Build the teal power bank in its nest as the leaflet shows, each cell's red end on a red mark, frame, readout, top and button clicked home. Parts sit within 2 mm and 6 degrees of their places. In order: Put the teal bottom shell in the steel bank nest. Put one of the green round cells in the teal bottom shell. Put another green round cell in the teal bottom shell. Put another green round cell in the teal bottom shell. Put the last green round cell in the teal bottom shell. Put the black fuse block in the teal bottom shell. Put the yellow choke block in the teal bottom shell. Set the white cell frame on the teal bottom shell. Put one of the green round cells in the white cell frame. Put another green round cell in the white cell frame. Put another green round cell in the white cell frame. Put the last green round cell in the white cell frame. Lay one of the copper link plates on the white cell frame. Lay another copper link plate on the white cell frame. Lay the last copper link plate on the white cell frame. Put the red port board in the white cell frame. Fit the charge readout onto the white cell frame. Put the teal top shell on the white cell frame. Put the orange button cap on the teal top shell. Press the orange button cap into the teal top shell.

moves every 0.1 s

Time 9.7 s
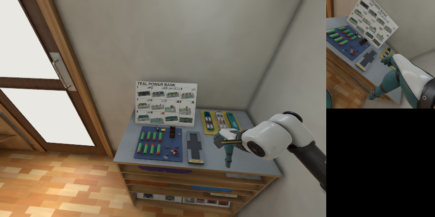C539 R555619327500600500495500600096t515488623i521606624m504606625r487607622l472604602e611599254 E497539

R498499500
hold
Ri501500500r500489501l500498501
Ri502500500m501500500r500458494l502476507
Rm502500500r502436467l506446496
Rm502500500r503448447l507438468
Ri501500500r502475456l504461454
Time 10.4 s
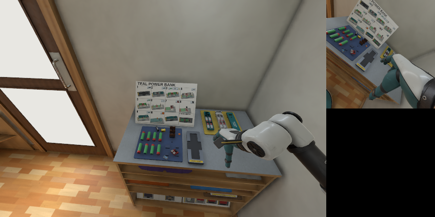C539 R555619327500600500495500600096t515488623i523606624m506606625r489543592l477551599e611599254 E497539

Rl502488462
hold
Rr500501495l501500494
Rr500500498l500500498 B501497506
Rr500500498l500500499 B502491518
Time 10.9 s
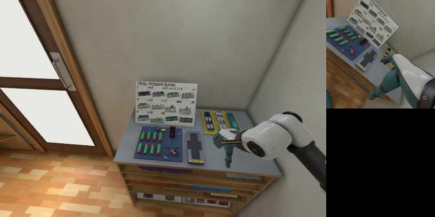C539 R555619328500600500495500600096t515488623i524605624m506606625r490540568l479539560e611599254 E497539

R500499501r500500498 B504486529
Rr500500498 B504486529
B502491517
Rr500501499
B500499501
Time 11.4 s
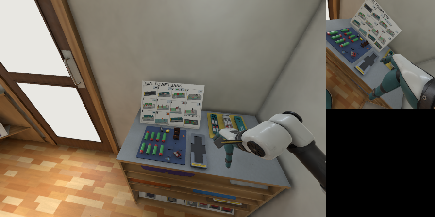C539 R554620327499600500495500600096t515488623i524605624m506606625r490540566l479539560e609600253 E497539

B501499503
B501498505
B501497506
B501496508
B501495510
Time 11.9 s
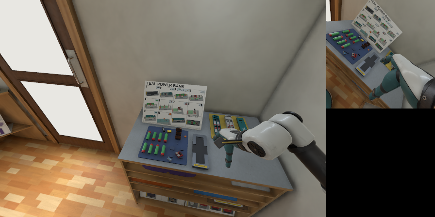C539 R555619328500600500495500600096t515488623i524605624m506606625r490540566l479539560e611599253 E497539

B501495511
B501494512
B502494513
B502493514
B502492515
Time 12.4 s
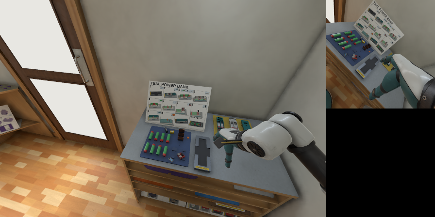C539 R555619328500600500495500600096t515488623i524605624m506606625r490540566l479539560e611599254 E497539

B502492516
B502492516
B502492517
B502491518
B502491518
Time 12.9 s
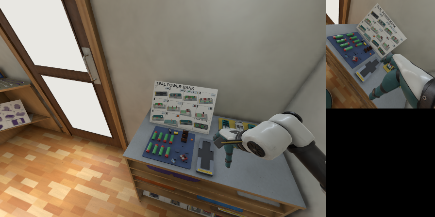C539 R555619327500600500495500600096t515488623i524605624m506606625r490540566l479539560e611599254 E497539

B503491518
B503491518
B502491517
B502491517
B502492517
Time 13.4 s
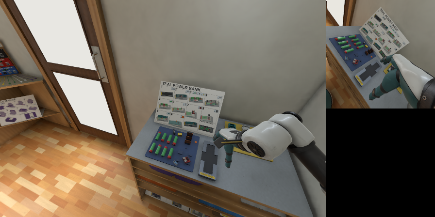C539 R555619327500600500495500600096t515488623i524605624m506606625r490540566l479539560e611599254 E497539

B502492517
B502492516
B502493515
B502493514
B502493513
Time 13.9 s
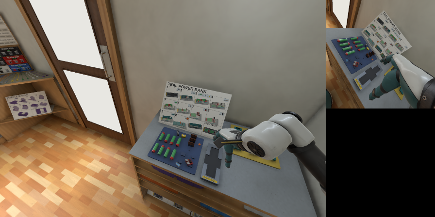C539 R555619327500600500495500600096t515488623i524605624m506606625r490540566l479539560e611599254 E497539

B502494512
B501495511
B501495510
B501496508
B501497507
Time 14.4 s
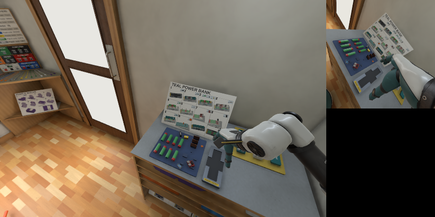C539 R555619327500600500495500600096t515488623i524605624m506606625r490540566l479539560e611599254 E497539

B501498505
B500498504
hold
hold
hold
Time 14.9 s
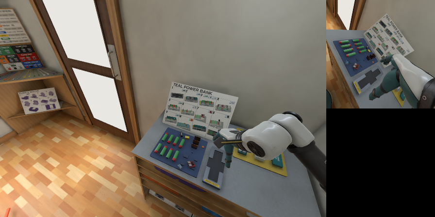C539 R555619327500600500495500600096t515488623i524605624m506606625r490540566l479539560e611599254 E497539

hold
hold
hold
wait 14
B501500502
B503497512
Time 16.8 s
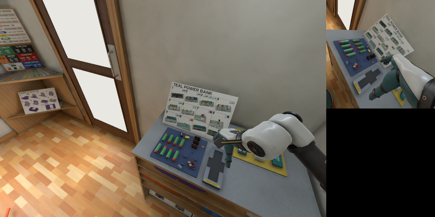C539 R555619328500600500495500600096t515488623i524605624m506606625r490540566l479539560e611599254 E497539

B506494527
B510491543
B513489556
B515487565
B517487570
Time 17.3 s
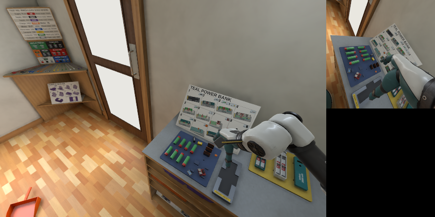C539 R555619328500600500495500600096t515488623i524605624m506606625r490540566l479539560e611599254 E497539

B517486571
B516487567
B514489559
B511491548
B508493534
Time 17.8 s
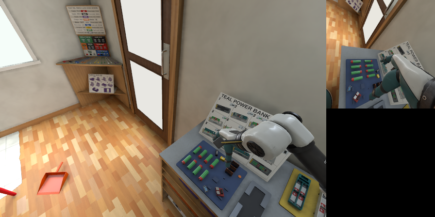C539 R554619327500600500495500600096t515488623i524605624m506606625r490540566l479539560e610600253 E497539

B504496518
hold
hold
hold
hold
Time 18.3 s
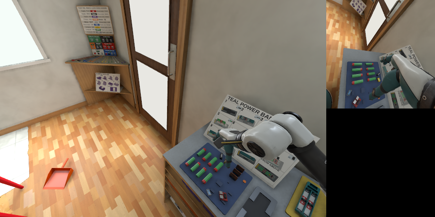C539 R555619327500600500495500600096t515488623i524605624m506606625r490540566l479539560e611599254 E497539

hold
E497501
E480504
E449511
E415518
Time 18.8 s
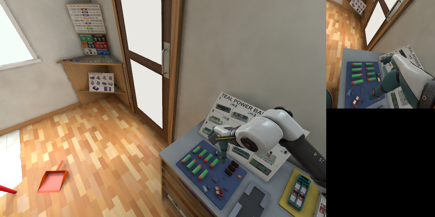C540 R547619331500600500487500599096t515488623i524605624m506606625r490540566l479539560e609599262 E493540

E389523
E378526
E385524
E410519
E445512
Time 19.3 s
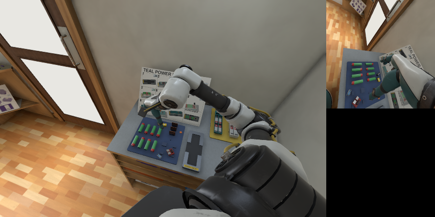C547 R482616342500600500435500576096t515488623i524605624m506606625r490540566l479539560e571596318 E460547

hold
hold
hold
hold
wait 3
R498499498
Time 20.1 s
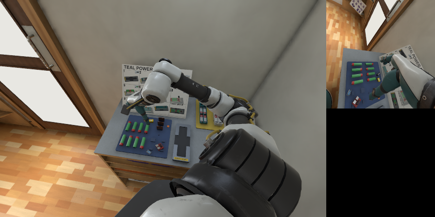C548 R471616341500600500428500570096t515488623i524605624m506606625r490540566l479539560e563596325 E454548

R498499496498501501500
R496500493496501502500
R496502491494502503500
R494503487492502504500
R494503484490503505500
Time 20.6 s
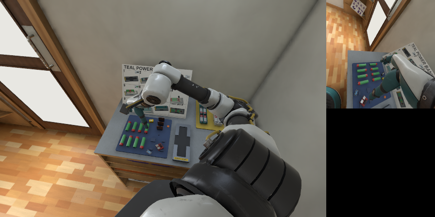C548 R470617336495599491430503571096t515488623i524605624m506606625r490540566l479539560e563597324 E454548

R492503482488504507500
R492503479485505507500
R491502476483506508500
R491501474480507508500
R491500472478508508500
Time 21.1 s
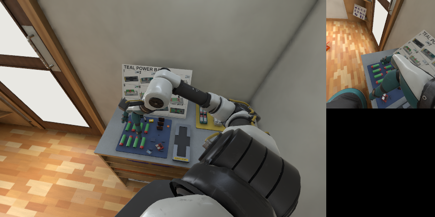C548 R466618324480591464436516575096t515488623i524605624m506606625r490540566l479539560e565598322 E454548

R490498471475510508500
R490496471473511508500
R490494471470512508500
R490491471468514508500
R491488472465516507500
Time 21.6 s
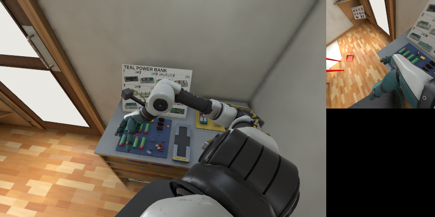C548 R461615309458560432448546572096t515488623i524605624m506606625r490540566l479539560e568601318 E454548

R491485475462517505500
R492483479460518504500
R492482483457519503500
R493481489455520501500
R493481495453520500500
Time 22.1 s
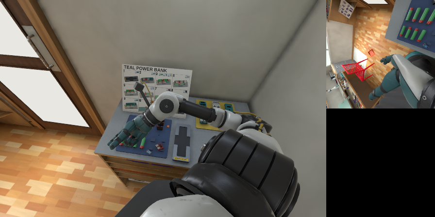C548 R456604300432504427465586537096t515488623i524605624m506606625r490540566l479539560e572602312 E454548

R494482501451521498500
R495485507448522497500
R497489513446522495500
R498493519444522494500
R500499523442522493500
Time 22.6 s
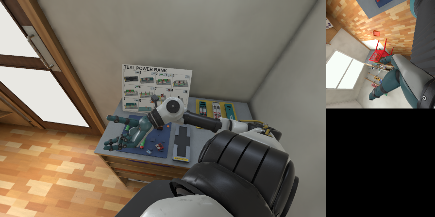C548 R455597308410463477473589463096t515488623i524605624m506606625r490540566l479539560e577604305 E454548

R503506527440523492500
R506514530439523491500
R506509532446521494500
R502491536460518501500
R498477539473517505500
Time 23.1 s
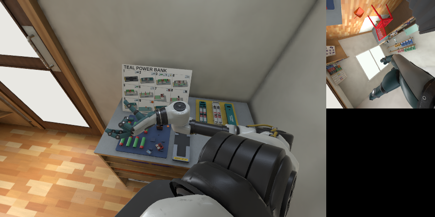C548 R457598328411477538456534417096t515488623i524605624m506606625r490540566l479539560e583602300 E454548

R496475540478516505500
R497480539479516503500
R498486537479515502500
R498494533479515499500
R499500529478514497500
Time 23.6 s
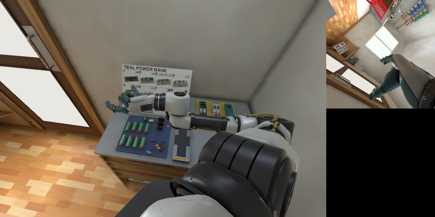C548 R458593347425497566434502425096t515488623i524605624m506606625r490540566l479539560e583595307 E454548

R499505525477513495500
R500511521477511493500
R500517516478510491500e500487511
R501522510478509489500
R502525503478507487500
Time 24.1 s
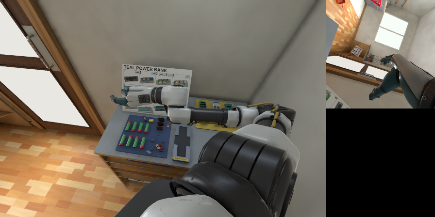C548 R460602356439534572421486440096t515488623i524605624m506606625r490540566l479539560e583589312 E454548

R505529500477508486500
R511533505475513488500
R517539510473518489500
R519541510472521490500
R518538505474520491500
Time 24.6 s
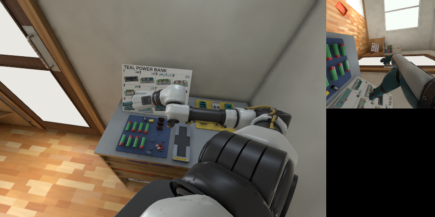C548 R469622359467573559406482470096t515488623i524605624m506606625r490540566l479539560e581592312 E454548

R516535500476518492500
R514532495478516493500
R511530491478514493500
R509528488479513493500
R507525486480511494500
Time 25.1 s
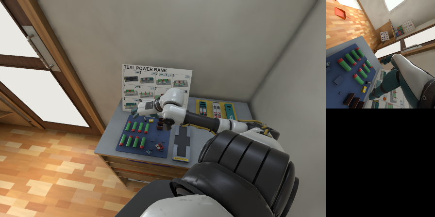C548 R476639355489594533401488501096t515488623i524605624m506606625r490540566l479539560e576604306 E454548

R505522484481509494500
R504518483483508494500
R503516483484507495500
R502514483486506495500
R501511484487504496500
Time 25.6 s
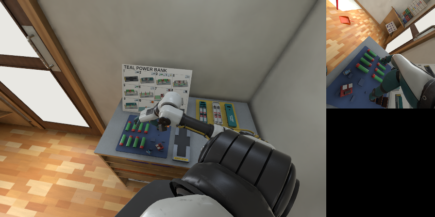C548 R479648346500600506401499515096t515488623i524605624m506606625r490540566l479539560e571612301 E454548

R500509485489503496500
R498505490492502498500
R494501495497500500500
R492497499501498502500
R492496500503497502500
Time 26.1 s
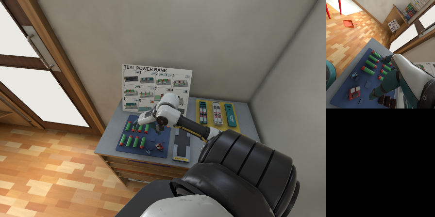C548 R478650342501600498401501516096t515488623i524605624m506606625r490540566l479539560e567616299 E454548

R493497500503498502500
hold
hold
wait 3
R498498499
hold
